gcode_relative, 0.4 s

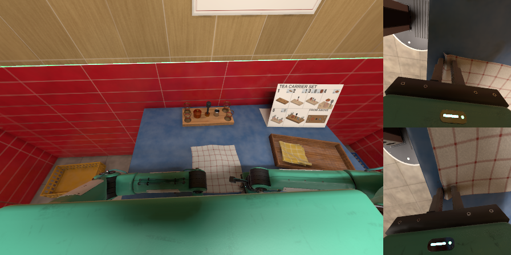R 262 -282 13, 0 0 -100, 100 -1 0, 20. L 264 -36 13, 1 -1 -100, 100 0 1, 18. Base. Camera 126 -4 752, 61 -3 -80, -4 -100 0

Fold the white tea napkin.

T1 G91 G1 X2.1 Y-0.1 Z6.0 A0.0 B0.0 C0.0 S0.4
T2 G91 G1 X1.9 Y-0.4 Z6.1 A0.0 B0.0 C0.0 S0.2
